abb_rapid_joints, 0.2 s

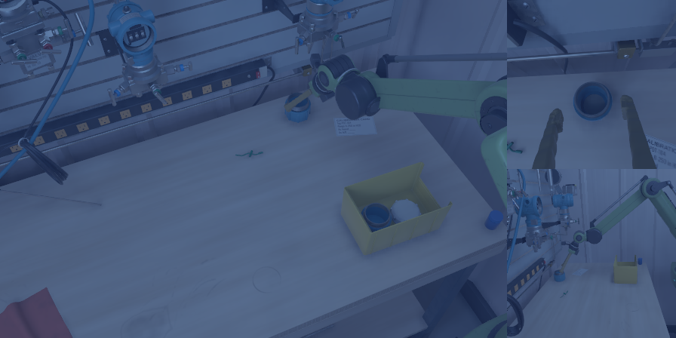R joints -10 36 126 0 57 0, 936 159 90, 52 9 -85, 17 -99 0, 96. Torso joints 266. Camera -78 700 1258, 57 -21 -80, -38 -93 -3
MoveAbsJ [-10.3,35.9,125.8,-0.5,57.1,0.5], vmax, fine, tool0;
g_MoveTo 95.7;
Set_torso [265.9];

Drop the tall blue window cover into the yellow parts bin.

MoveAbsJ [-10.1,39.0,127.1,-0.4,57.1,0.3], vmax, fine, tool0;
g_MoveTo 96.0;
